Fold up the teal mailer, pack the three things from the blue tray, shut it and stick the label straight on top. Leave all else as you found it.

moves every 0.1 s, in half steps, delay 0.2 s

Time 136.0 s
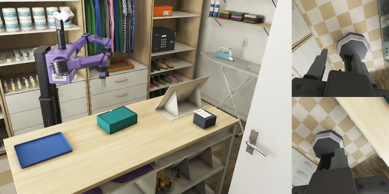C526 R423689679500600500507500400000e368632614 L413690813500600500507500400056e354641869

L503504497 B495499513
B500499504
B509499501
B519499501
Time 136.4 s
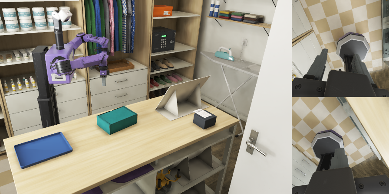C526 R423690684500600500513500401000e372632617 L406690818500600500513500401056e341641871

B529499503
B538500505
L506504502 B547500506
B555500504
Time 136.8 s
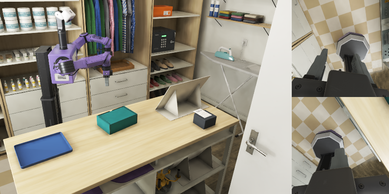C526 R432690684501600500512500401000e378632618 L415690817500600500512500401056e349641871

B561500503
B565500504
B568500504
B570501503
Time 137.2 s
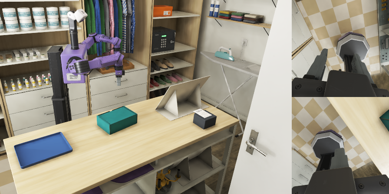C526 R456690688500600500513500401000e401632621 L439690821500600500513500401056e371640874

B570501503
B568501502
B565501500
B560500500
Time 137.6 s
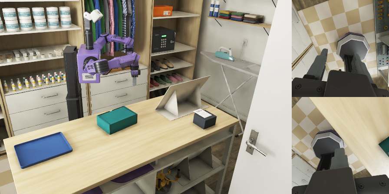C526 R486690692500600500513500401000e431632625 L468690826500600500513500401056e399640878

B553500500
B546500501
B537501501
B528500500
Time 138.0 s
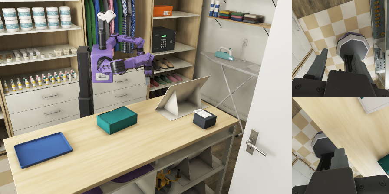C526 R510690695500600500513500401000e456632628 L492690829500600500513500401056e424640881

B517500498
B507500498
B502500494
B501500485
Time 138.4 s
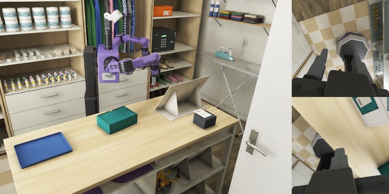C526 R521690697500600500513500401000e469632630 L503690831500600500513500401056e436640883

B502500473
R503504497 L505504497 B504500463
B505500454
R501504496500502500500 B506500446
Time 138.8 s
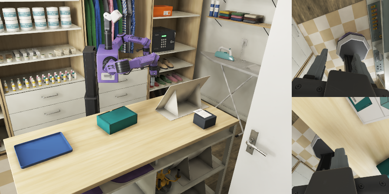C526 R518690692500600500508500400000e465632628 L506690826500600500508500400056e442640882

B507500438
R498502499 B508500431
L502502499 B508500426
B508500422
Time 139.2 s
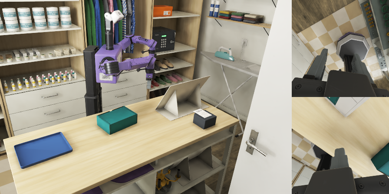C526 R509690675500600500491500400000e448632621 L521690809500600500492500400056e465640876

B509500419
R496502499 B509500417
B509500417
B509500419
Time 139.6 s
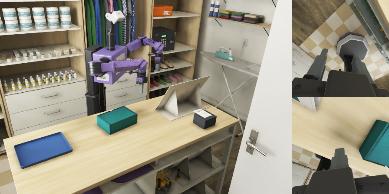C526 R493690654500600500468500405000e422632617 L535690782500600500469500405056e496640861

R500502500 B509500422
B509500425
B508500430
B507500437
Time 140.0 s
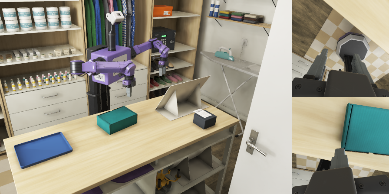C526 R472690638500600500447500415000e393632618 L543690753500600500448500415056e523640838

B506500445
B505500454
R501502502 B504500464
L501504504 B503500475
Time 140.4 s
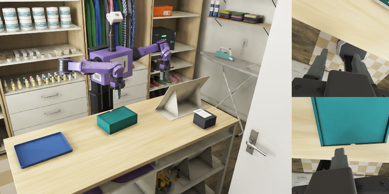C526 R454690629500600500433500426000e372632624 L544690730500600500433500425056e541640816

B502500485
R504502501
hold
L499502502
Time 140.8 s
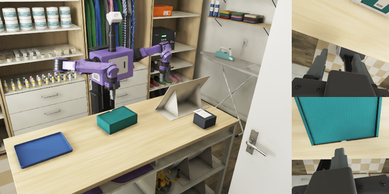C526 R447690627500600500428500431000e363632628 L544690721500600500428500430056e547640805

hold
hold
hold
R517504507495490497540 L520504501495512497484
R540504515487478493500 L545504504488528491500
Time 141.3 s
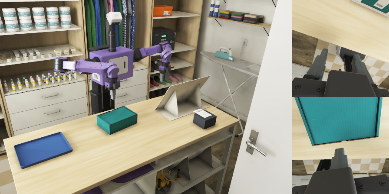C526 R448690627500600500428500431000e364632628 L544690722500600500429500430056e547640805

R570506525476462488500 L577506506480546482500
R593504533469450486500 L604506507476560475500
R610504539460442485500e587458490 L620508509474570466500
R619504544456436486500 L628506509473576460500
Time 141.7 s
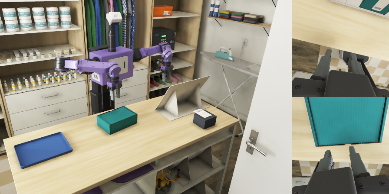C526 R453690629504600494436498423040e368629627 L550690722504600494419500441040e546644809

R623506545454434488500 L630506510477576455500
R623504545451434491500 L632504508480576449500
R623504545448438494500e629464520 L632504510482572443500
R624502547445440498500e635472529 L632504510485570440500
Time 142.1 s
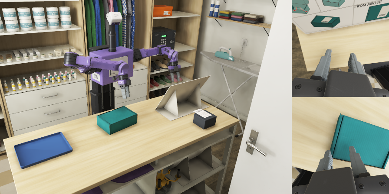C526 R473691636517595473467480408040e385621626 L571691723518595474403512480040e541651818

R624502549442442501500e638478541 L632502510488568437500
R624500547439442505500e637482553 L632500510490564435500
R622500547438446508500e635488567 L630500510491560431500
R621502544437450510500e628498573 L628502509494556428500
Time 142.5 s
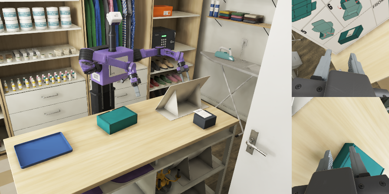C526 R494691644531582453500450413040e409616631 L594691725532583455412544519040e537656823

R612512530444460510500e611514566 L622508499496548431500
R601520508454470509500e588528550 L611516486497538439500
R578530487472482505500 L582528470498524460500
R552530475 L554532460500512477500
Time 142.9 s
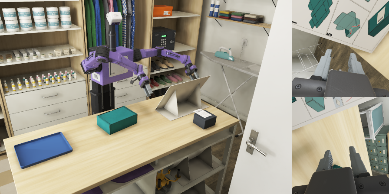C526 R515691651543564437527424441040e433616642 L616691726543566438448574543040e538656823

R527522476 L525524467
hold
R501504496
hold
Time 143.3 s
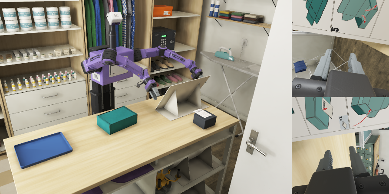C526 R526696649547558433533418453040e441621646 L628696720547558433467582548040e543653816

hold
hold
hold
L499502498
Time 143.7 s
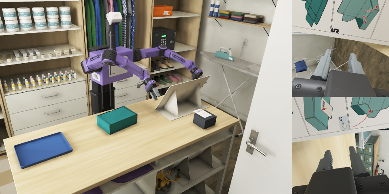C526 R527696648547557433533418453040e441622646 L628696720547557433467582547040e543653815

R499502498 L499502498
hold
hold
R500502500 L501502498
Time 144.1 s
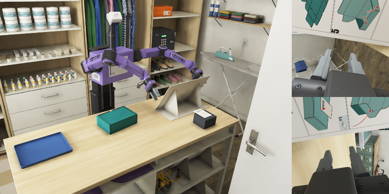C526 R527696648547557433533418453040e441622645 L628696720547557433467582547040e543653815

hold
hold
R509512488 L507514487
R521526475 L517526474500498500500
R533538463e511532490 L523540461
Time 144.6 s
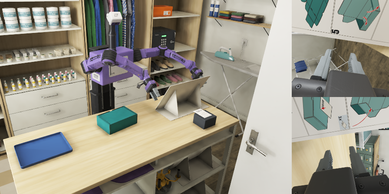C526 R527696648547557433533418453040e441622645 L628696719547557433467582547040e544653815

R539540463500498500500e513536491 L522542454
R541530480 L505532458500498500500
R537516500 L488516468
R529506514 L478504480
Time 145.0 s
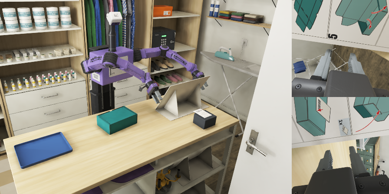C526 R531701643547558433533418453040e443627644 L631702714547558433467582547040e547651808

R523502516 L479502486
R513502512 L486502490
hold
hold
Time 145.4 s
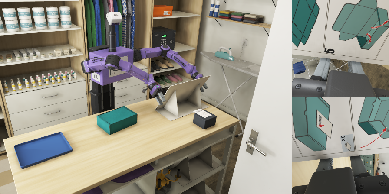C526 R537703643548557433534418454040e447630647 L629703709548557434467582546040e548650806

hold
R503482505 L494482492
R503458505e486476496 L494458492
R503428505e478464496 L496428493
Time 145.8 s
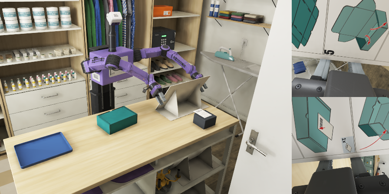C526 R537703643548557433533418453040e447630647 L629703709549557434467582547040e548650806

R501412504e476458498 L493410494
R501404504e472452503 L493402494
R501402502e470454503 L492402492498500501500
R496406493e464456497 L486406484
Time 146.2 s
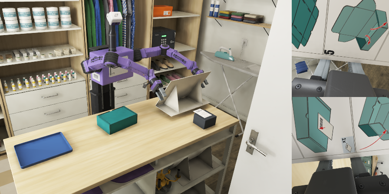C526 R537691643548557433533418453040e444626646 L629691709548558434467582547040e548648807

R487412478e456462486 L475412471
R471432453500498500500e442470470 L458428449
R456452431500496500500e427480456 L440448430500498500500
R446474413e417492445 L427472415500496500500
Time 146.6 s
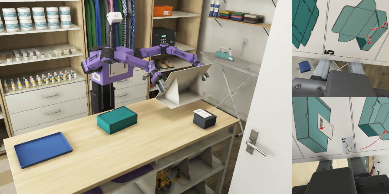C526 R536675641548557433534418454040e438619645 L627676707548558434466582547040e547645808

R443490404502496499500 L423486407498496499500e510472463
R441498402500494500500 L419496406498496501500e511474457
R441502402500494500500 L419498406498496501500e511472451
R439500403 L419498408500496500500e509464442
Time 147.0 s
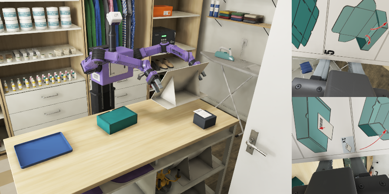C526 R527671625549557435535418454040e425617636 L616671693550558436465581546041e548640803

R439500403500496500500 L419498408500496500500e509464436
R439500403500496500500 L417498406498496499500
R439500401500494500500 L417498406498496501500
R439500403 L419500408498496501500
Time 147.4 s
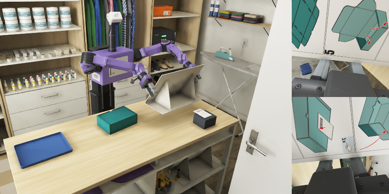C526 R516671607551558436536418455040e409621628 L604671678552558437463581545041e550636794

R441500404501494498500e420530483 L419500408499496502500
R440500406e425534486 L419500408500496500500
R439500403500494500500 L419498408500496500500
R439500403 L419498408500496500500e483478407
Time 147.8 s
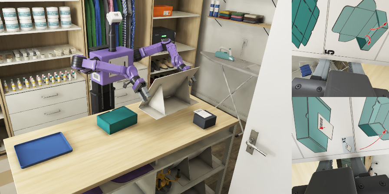C526 R505671590553558438538418456040e395626623 L591671663553558438462582544041e550630781

R439500403500496500500 L419498408498496501500
R441502404500496500500 L419500408498496501500
R443506404499494498500 L420506411498496499500
R446524413 L424524418500496500500e467496406
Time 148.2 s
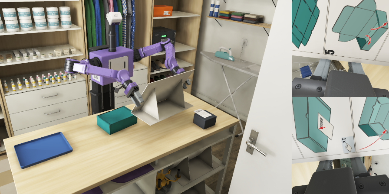C526 R494671572555558439539419457040e384631622 L578671647555558440461582543041e548626765

R453548426498496499500 L434546429500496500500e473512416
R468570450 L451570450e482524435
R484582473500498500500 L471584470498498501500e491530456
R497582495 L485584488e499530473
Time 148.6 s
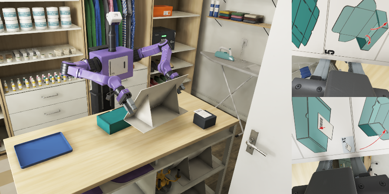C526 R485676556556557441540418458040e377636622 L566676633557558442460582542041e543625749

R501570502 L491570496
R502544507 L492544500
R504522507
L494506498
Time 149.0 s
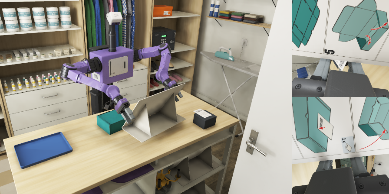C526 R483689553557558441540418458040e377640621 L565689631557557441460582541040e542631743

R504500507
hold
R504502507 L494504498
R505518505 L494518498
R505536505 L494536498
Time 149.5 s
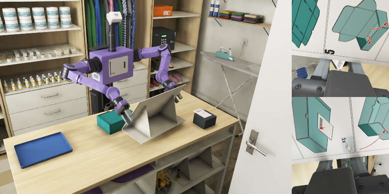C526 R483691554557558441540418458040e378641620 L565691631557557441460582541040e542632742

R505552505 L495552497
R505558505e505522495 L495558497
R504550507 L494550498
R502538507 L494538498
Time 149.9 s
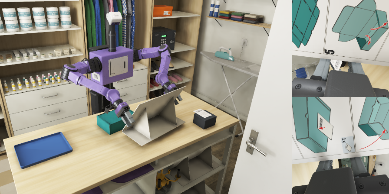C526 R483696553557558441540418458040e379643620 L564696631557557441460582541041e542634741

R502522507 L494520498
L494510498
hold
hold
